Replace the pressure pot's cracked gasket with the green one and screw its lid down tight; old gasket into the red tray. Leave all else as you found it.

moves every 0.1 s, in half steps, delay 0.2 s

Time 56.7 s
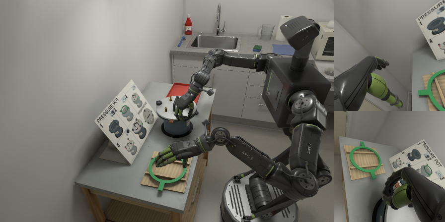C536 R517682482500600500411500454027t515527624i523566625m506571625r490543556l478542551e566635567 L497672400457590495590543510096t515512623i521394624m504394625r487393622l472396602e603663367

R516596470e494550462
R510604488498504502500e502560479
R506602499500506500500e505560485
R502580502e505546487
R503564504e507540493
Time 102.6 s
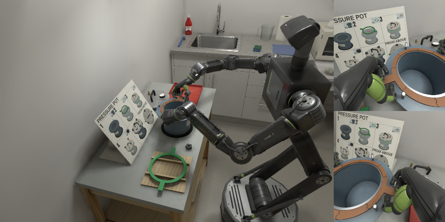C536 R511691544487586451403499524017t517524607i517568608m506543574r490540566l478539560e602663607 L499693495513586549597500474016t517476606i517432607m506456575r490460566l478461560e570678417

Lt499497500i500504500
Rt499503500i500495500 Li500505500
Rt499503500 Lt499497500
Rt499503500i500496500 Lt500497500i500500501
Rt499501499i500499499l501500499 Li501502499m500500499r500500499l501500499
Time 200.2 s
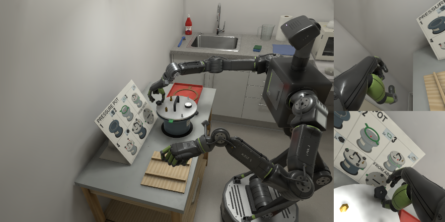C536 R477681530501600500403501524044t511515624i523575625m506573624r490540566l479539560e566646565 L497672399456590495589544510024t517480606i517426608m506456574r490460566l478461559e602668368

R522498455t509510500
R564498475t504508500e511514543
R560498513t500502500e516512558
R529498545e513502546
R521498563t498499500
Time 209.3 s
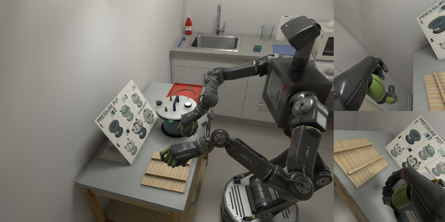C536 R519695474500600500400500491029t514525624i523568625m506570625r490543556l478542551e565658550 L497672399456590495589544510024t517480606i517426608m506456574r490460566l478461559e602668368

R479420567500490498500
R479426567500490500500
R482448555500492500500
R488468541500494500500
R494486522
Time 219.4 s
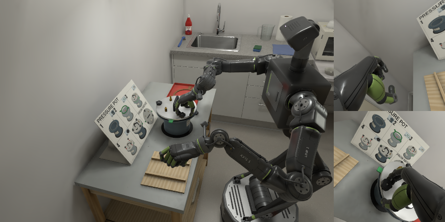C536 R517681498499600500404500529047t515517624i524582626m506576625r490540566l479539560e566647564 L496672399456590495589544510024t517480606i517426608m506456574r490460566l478461559e601668368

R474500462i501500500m500504501
R484500448
R485498448t509506501
R522498457t510511500i500501500
R563498469t504507500
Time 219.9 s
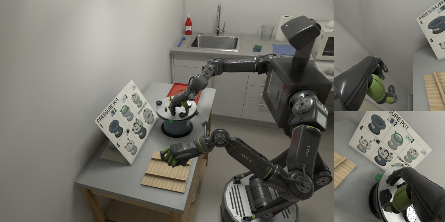C536 R508681494501600500404501528052t508508624i524575625m506576625r490540566l479539560e564645556 L497672399456590495589544510024t517480606i517426608m506456574r490460566l478461559e602668368

R555496489t500501500
R525496501t498499500
hold
Rm499495499
R505498507
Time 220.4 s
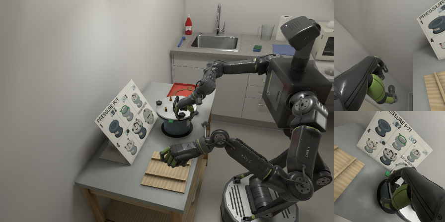C536 R515681486500600500404500528046t515518624i524576625m507580626r490540566l479539560e563646552 L497672399456590495589544510024t517480606i517426608m506456574r490460566l478461559e602668368

R507498525m498494499
R509498547m498493498e506496540
R519500564m497491498
R525500562m496486497
R491500549m498486497
R445498531i497489499m500496499
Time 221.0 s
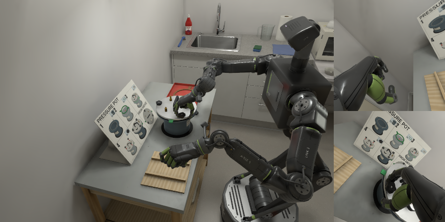C536 R516681493499600500404499528050t515518624i526582626m507584626r490540566l479539560e565646560 L496673398457590495589544510024t517480606i517426608m506456574r490460566l478461559e602668368

R444498497i499495500m501503501
R471502467i500499500m501508502
R482500451m501506502 L498500502
R482500449t508505501i500501500
R518500456t510510500i500501500m500501500e496496468
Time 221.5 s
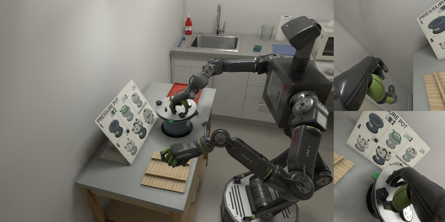C536 R508681496501600500404501528049t507511624i524575625m506575625r490540566l479539560e564646556 L497672399456590495589544510024t517480606i517426608m506456574r490460566l478461559e601668368

R564498471t506510500e498496492
R560496506t501502500e505506524
R531496543t498499500e508510541
R522498559m499494499e510506549
R524500560m497488499e512506551
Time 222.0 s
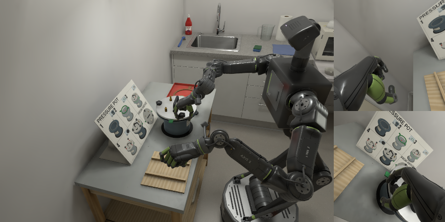C536 R515682488499600500404499528044t518520624i524576625m508582626r490540566l479539560e563646554 L496673398457590495589544510024t517480606i517426608m506456574r490460566l478461559e602668368

R490500553m498487498e508502531
R446498535i497489499m499494499e501496504
R447498498i499495500m500501500e493494475
R471500465i500499500e489496455
R481500447e489494447
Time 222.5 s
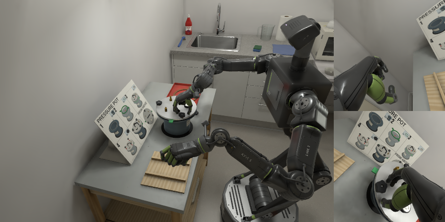C536 R512681500500600500404500528042t515517624i524577625m506572624r490540566l479539560e566646563 L497672399456590495589544510024t517480606i517426608m506456574r490460566l478461559e602668368

R482498449t507506500i500501500
R518496456t510511500
R564498471t505509500
R560496506t501502500
R531496543t499499500
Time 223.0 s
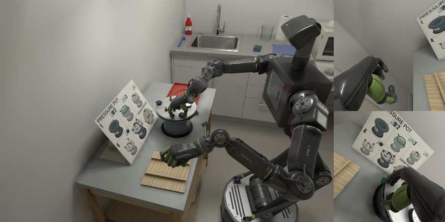C536 R510682488500600500404500529043t516518624i524576625m506576625r490540566l479539560e563646552 L496673398457590495589544510024t517480606i517426608m506456574r490460566l478461559e602668368

R522500561t498498500
R526502558m497489498
R503500526m498487498e502498512
R471498487i497489499m499495499e492490471
R469498478i498489499m500500501e491492465
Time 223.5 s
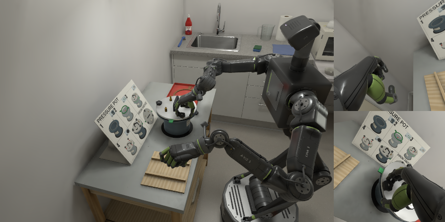C536 R517682496499600500404499528049t516518624i526586626m506579625r490540566l479539560e565648562 L496673399457590495589544510024t517480606i517426608m506456574r490460566l478461559e602668368

R485498487i499495500m501502501
Ri501500500
Ri501503500m500501500
Ri501503500m500501500
R503498504
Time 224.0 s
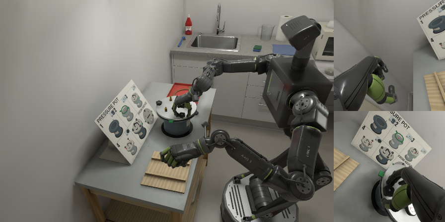C536 R512682493500600500404500529042t515518624i523574625m506575625r490540566l479539560e564646558 L497673398456590495589544510024t517480606i517426608m506456574r490460566l478461559e602668368

R502484502t500494500i500506500m500507500
R502456500m500506500
R507440513500504500500i500505500
R518446541500506500500
R531466571500508500500e514486558
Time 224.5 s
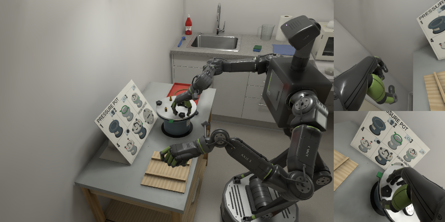C536 R512678494500600500404500529052t515514624i524580625m506581625r490540566l479539560e564644557 L497672399456590495589544510024t517480606i517426608m506456574r490460566l478461559e602668368

R538486588500510500500e522476581
R544500597500510500500e532478589
R546500597500508500500e540476590 Le498500502
R544502595500508498500e545484583
R544504597500510498500e551498580
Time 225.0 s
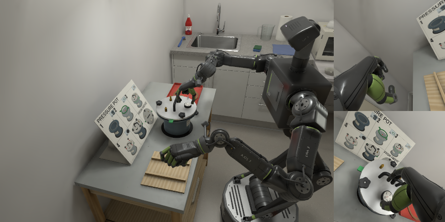C536 R520671512499600500407499536055t515512624i524582625m506582625r490540566l479539560e569638575 L497672399456590495589544510024t517480606i517426608m506456574r490460566l478461559e601668368

R544508595500510498500e556504575
R544514595500510500500
R540530588502510500500
R533554571502510498500
R522580549500510498500
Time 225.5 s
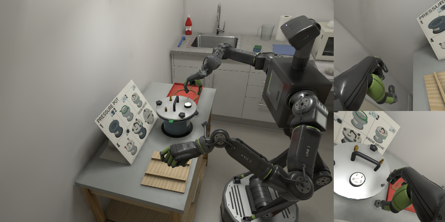C536 R531673538499600500410500544055t515512624i524582625m506582625r490540566l479539560e584638597 L497673399457590495589544510024t517480606i517426608m506456574r490460566l478461559e602668368

R513594524500510500500
R506602509500510500500e506538501
R502602502500510500500
R504594499500508500500
R504580499
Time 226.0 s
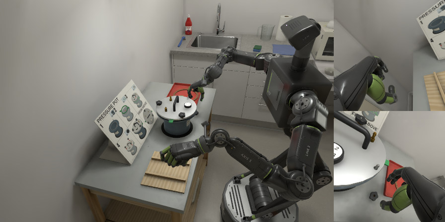C536 R536695550500600500415500553055t515512624i524582625m506582625r490540566l479539560e594647605 L497672399456590495589544510024t517480606i517426608m506456574r490460566l478461559e602668368

R502556502500502502500
R502526502
hold
hold
hold
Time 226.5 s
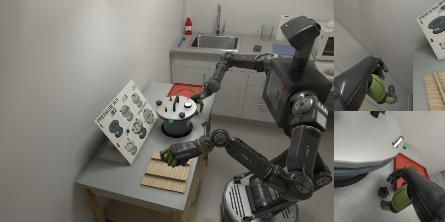C536 R536714550500600500417500556055t515512624i524582625m506582625r490540566l479539560e594656603 L497672399456590495589544510024t517480606i517426608m506456574r490460566l478461559e602668368

hold
hold
hold
R502496500
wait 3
R502518502500504500500t500512500i500489500m500489500
R502534502500506500500t500513500i500488500m500488500
R502532502500504500500t500513500i500488500m500488500
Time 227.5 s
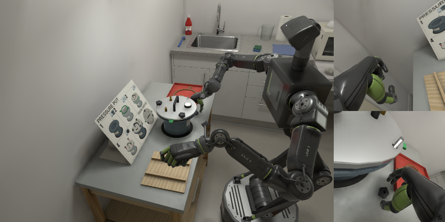C536 R536713550500600500417500556055t515512624i524582625m506582625r490540566l479539560e593656603 L497672399456590495589544510024t517480606i517426608m506456574r490460566l478461559e602668368

R502520502t500501500i500499500m500499500
R502510502t500505499i499498500m500497499r500500498l500501499
Rt501512497i499496499m500494497r500500497l501500497
Rt501517496i499492498m500491497
Rr500500497l501501497
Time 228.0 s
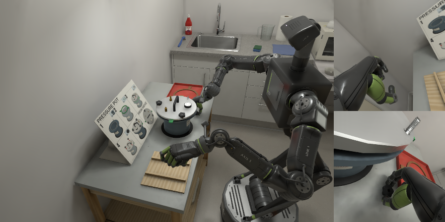C536 R536720550500600500419500559033t515523624i524571625m506571626r490540566l479539560e593659602 L497672399456590495589544510024t517480606i517426608m506456574r490460566l478461559e602668368

Ri499493499m499491498r500500497l501500497
Rt500509498i500496499m499493498
Rr500500497l500500498
Ri500496499m500494498l500500498
Rr500500497l500500498
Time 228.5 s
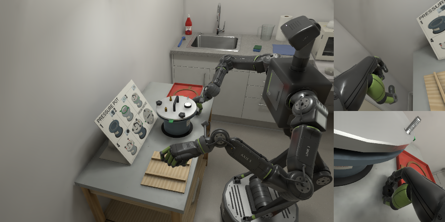C536 R536720550500600500419500559029t515525624i523569625m506570625r490540561l479539555e593659602 L497672399456590495589544510024t517480606i517426608m506456574r490460566l478461559e602668368

hold
R502494500t501510498r500501498l500501498
R502470500500494500500
R502442500500486500500
R502416502500472500500r499501499l500501499
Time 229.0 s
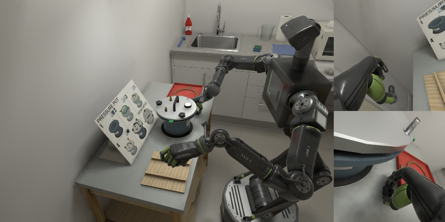C536 R536718549500600500418500557029t515525624i524569625m506570625r491541557l479540552e593658602 L497672399456590495589544510024t517480606i517426608m506456574r490460566l478461559e602668368

R502400502500460500500
R500392502500454500500t500511497r499501499
R500394500498454500500r500501499l500501500
R492398491498452500500t500510498
R480404480500452500500r500501499e498458502
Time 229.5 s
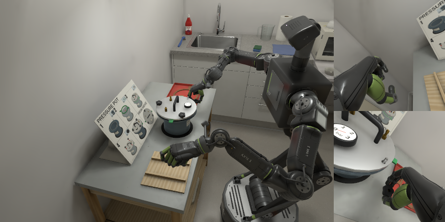C536 R536695550500600501404500529029t515525624i524569625m506570625r490542556l478541551e599649608 L497672399456590495589544510024t517480606i517426608m506456574r490460566l478461559e602668368

R460418463500452500500e475464487
R449434451500452500500
R454458454500462500500t501511497
R467482468500474500500t501513497i499495499m500493498
R485492485t501515497i499494499m500492498
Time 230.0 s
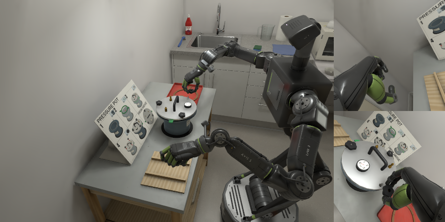C536 R527673541500600500401500485029t515525624i524569625m506570625r490543556l478542551e596639607 L497672399456590495589544510024t517480606i517426608m506456574r490460566l478461559e602668368

R497496496498496502500t500510498i499496499m500494498
hold
hold
R502498502
hold
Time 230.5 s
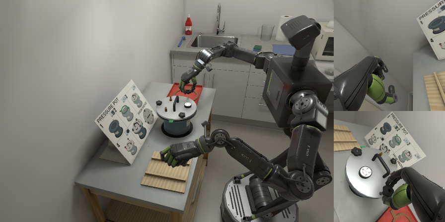C536 R524672537500600500403500476029t515525624i523569625m506570625r490543556l478542551e592638604 L497672399456590495589544510024t517480606i517426608m506456574r490460566l478461559e602668368

R502506502
R502520500
R500526500
R498522500
R500512498
R504504497
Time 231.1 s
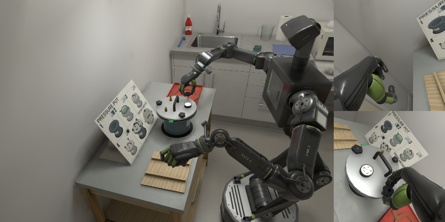C536 R523676537500600500403500476029t515525624i523569625m506570625r490543556l478542551e592640605 L497672399456590495589544510024t517480606i517426608m506456574r490460566l478461559e602668368

R508500498
R509500504
R505502507t501512497i500495499m500493498
R499502506t501510498i500496500m500494499
hold
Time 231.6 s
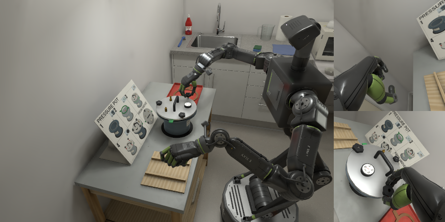C536 R524677537499600500403499476029t515525624i523569625m506570625r490543556l478542551e593641605 L497672399456590495589544510024t517480606i517426608m506456574r490460566l478461559e602668368

R500500500
R502500498
hold
hold
R502506502
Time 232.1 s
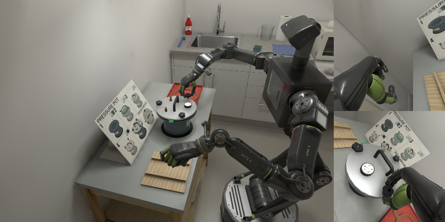C536 R523678537500600500403500476029t515525624i524569625m506570626r490543556l478542551e593641605 L497672399456590495589544510024t517480606i517426608m506456574r490460566l478461559e602668368

R502512502500504500500
R502510502500528500500
R502504500500554500500
R502500500500564500500t501511498i499496499m500493498e466492472
R502498502502560500500m500494498
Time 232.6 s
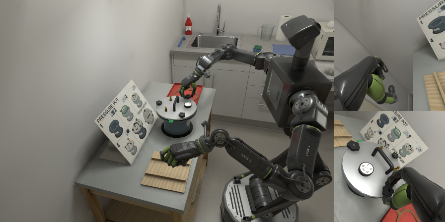C536 R523680537500600500400500491029t515525624i524569625m506570626r490543556l478542551e592642604 L497672399456590495589544510024t517480606i517426608m506456574r490460566l478461559e602668368

R502498502502538500500t502512497i499495499m500493498
R502498502500514500500t501510498i499496499
Rm500493498
hold
hold
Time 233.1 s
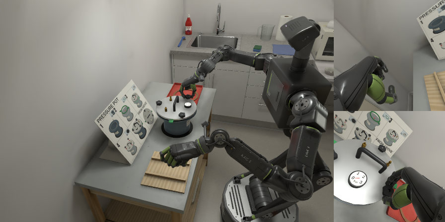C536 R523680537500600500403500526029t515525624i523569625m507570626r490543556l478542551e585641598 L497672399456590495589544510024t517480606i517426608m506456574r490460566l478461559e601669368

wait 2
R505500503
hold
Rt502511498
Rt502513496i499494498m499492497
Rt502514496m499491497
R502500502t501507498i500497499m500496498
R502498500t499500500i500500501m501500500
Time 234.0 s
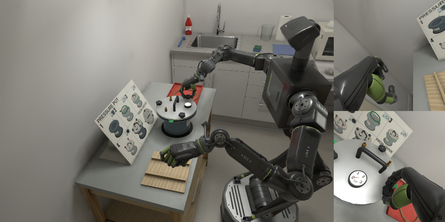C536 R523680537500600500403500525029t515525624i523569625m507570626r490543556l478542551e585641598 L497672399456590495589544510024t517480606i517426608m506456574r490460566l478461559e602669368

R495498503t499497500i500502500m501502500
R479500508t499496500i500504500m500504500
R469502498t500494500i500506500m500506500r500499502l500499501
R469502476t500498500m499505500r500497503l501497503
R497500464i500503500r500498506l500499504
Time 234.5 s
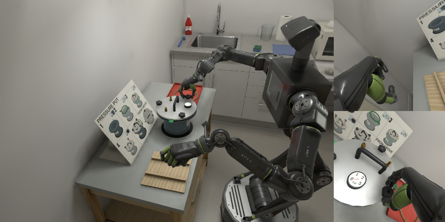C536 R522681538500600500403500526038t515518624i523571625m507572625r490543556l478542551e585641598 L497672399456590495589544510024t517480606i517426608m506456574r490460566l478461559e601669368

R548498466t500505500r500499504l500499503
R567496491r500500503l500501504
R542496528r500500502l501499504
R523498553t500501500m499496499r500500502l501499504e536496536
R524498560m498489498r500500502e543492542
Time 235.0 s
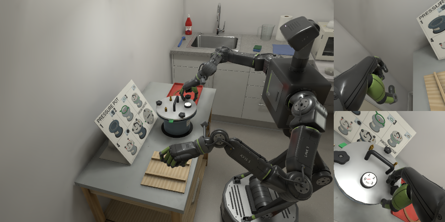C536 R526681531500600500403500525046t515516624i524576625m507580626r490540561l478540555e582642595 L496673399457590495589544510024t517480606i517426608m506456574r490460566l478461559e601669368

R505500556m498486498r500500502
R460500543i497488500m499489498r500500502
R441496512i498490499m500499500r500500502
R462498471i500498500m500502501
R482500449i500501500m500504501
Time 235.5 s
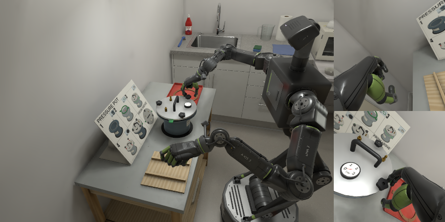C536 R525681544500600500403500526043t515517624i524577625m506574625r490540565l479539559e590641603 L497672399456590495589544510024t517480606i517426608m506456574r490460566l478461559e602668368

R481498445t505502500
R502498451t508508500m500501500
R550498463t507510500e495496495
R566498493t502504500e513492516
R541496531t499500500
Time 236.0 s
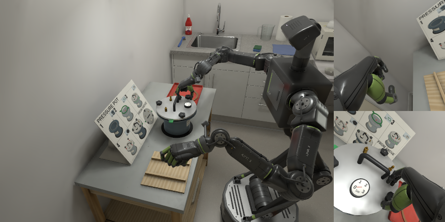C536 R519681533500600500403500525046t514515624i523576625m506576625r490540566l479539559e581642594 L497672399456590495589544510024t517480606i517426608m506456574r490460566l478461559e602668368

R523498555
R525500562m498490498
R505502556m498487498
R459502541i498489499m499490498
R441498512i499491499m500499500
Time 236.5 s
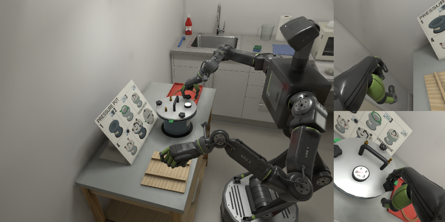C536 R528681539499600500403499525051t515518624i526586626m507582626r490540566l479539559e589641601 L496673399457590495589544510024t517480606i517426608m506456574r490460566l478461559e602669368

R462498473i500498500m500502501
R482498451i500501500
R482498442
R502498451t509507500i500501500e471496467
R548498464t507510500e495496495
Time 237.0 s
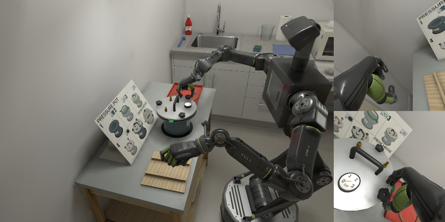C536 R520681539501600500403501525049t508511624i523575625m506576625r490540566l479539559e585642597 L497672399456590495589544510024t517480606i517426608m506456574r490460566l478461559e601669369

R566496493t502503500e513498514
R543498530t499500500e526498527
R517498544
R510500531m498490498
R509500513m498487497
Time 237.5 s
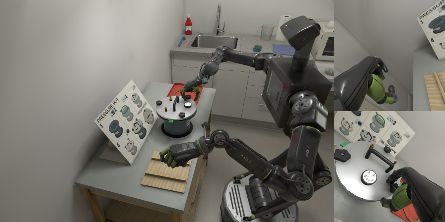C536 R526681534499600500403499525048t516518624i523576625m508586627r490540566l479539559e585641598 L496673398457590495589544510024t517480606i517426608m506456574r490460566l478461559e602669368

Rm499487497
Ri499494500m499486497
R515500511i499493500m499485497
R527500531i498492500m499484496
R513502542i498490499m500484496
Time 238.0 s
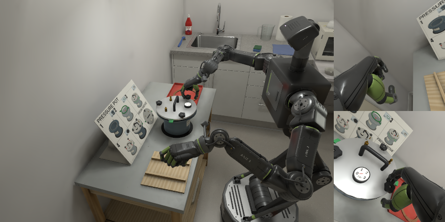C536 R526681536499600500403499525050t515517624i525581626m506583626r490540566l479539559e587641600 L496672399457590495589544510024t517480606i517426608m506456574r490460566l478461559e602668368

R465502538i497485499
R440500514i498486498m501504501
R459500478i500498500m500509503
R480500453i501504501m500509503
R483498444i501506501
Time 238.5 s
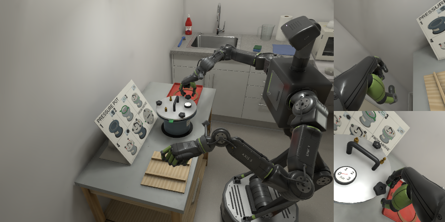C536 R522681544500600500403500526037t515517624i523571625m506567622r490540566l479539559e588642601 L497672399456590495589544510024t517480606i517426608m506456574r490460566l478461559e602668368

R498498451t508507500e471494469
R544498463t506510500
R569496488t502504500
R546496526t499500500
R523498553
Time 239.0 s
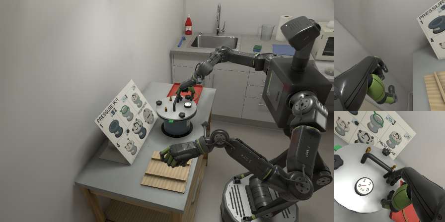C536 R524681531500600500403500525043t516518624i523576625m506576625r490540566l479539559e582642595 L496673399457590495589544510024t517480606i517426608m506456574r490460566l478461559e602669368

R525500562m498491498
R511502557m498487498
R466502544i498489499m499489497
R440498516i499489499m500498499
R459500478i500498500m500502501e467496470
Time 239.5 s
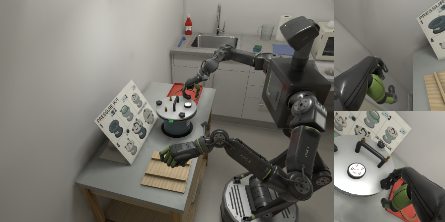C536 R528681541499600500403499525048t515517624i525584626m506577625r490540566l479539559e590642603 L496672399456590495589544510024t517480606i517426608m506456574r490460566l478461559e602668368

R482500453e464496464
R483498444i500502501e461500459
R498498449t508507501i500501500e469498466
R544496463t506511501i500501500
R567496489t502505500
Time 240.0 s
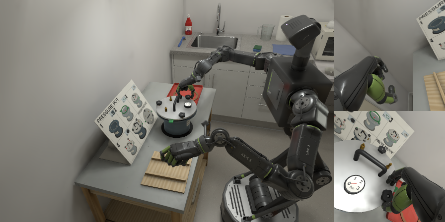C536 R519681536501600500403501525051t511509624i524575625m506576626r490540566l479539559e583642595 L497672399456590495589544510024t517480606i517426608m506456574r490460566l478461559e602668368

R546496525t499501500
R525500552t499498500m500498499
R525502564t499498500m498491498
R509502557m498487498
R465502542i497489500m499489498
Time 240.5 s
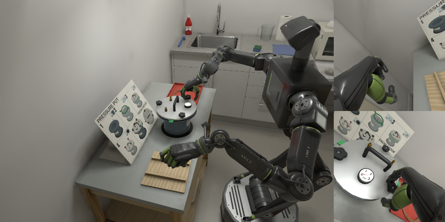C536 R527681537499600500403499525051t516518625i526583626m507585627r490540566l479539559e588642601 L496673398457590495589544510024t517480606i517426608m506456574r490460566l478461559e602668368

R442500516i498490499m500498500
R459500478i500497500m500502501e467496470
R480500453i500501500m500503501
R483496444m500502500
R500496449t507508500
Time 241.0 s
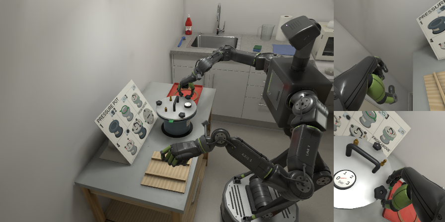C536 R520682542501600500403501526044t512515624i523574625m506574625r490540566l479539559e587642599 L497672399456590495589544510024t517480606i517426608m506456574r490460566l478461559e602668368

R544496463t506511500
R567498478t502504500
R544498493t499500500
hold
Rm499495499
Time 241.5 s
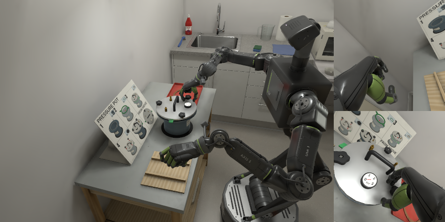C536 R525681530499600500403499525043t516519624i523576625m506578625r490540566l479539559e582642594 L496673399457590495589544510024t517480606i517426608m506456574r490460566l478461559e602668368

Rm499493499
R505500515m499493499
R507500537m499492499
R513500556m498491499e533496534
R523502567m497488498e543494542
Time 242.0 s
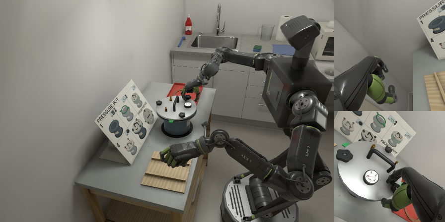C536 R527681530499600500403499525045t515518624i523576625m507581626r490540566l479539559e582642595 L496673399456590495589544510024t517480606i517426608m506456574r490460566l478461559e602668368

R512502559i500498500m497484497
R468500543i498490499m499487497
R440498514i499490499m500501500
R458500476i500498500m501505501
R480500451m501506501
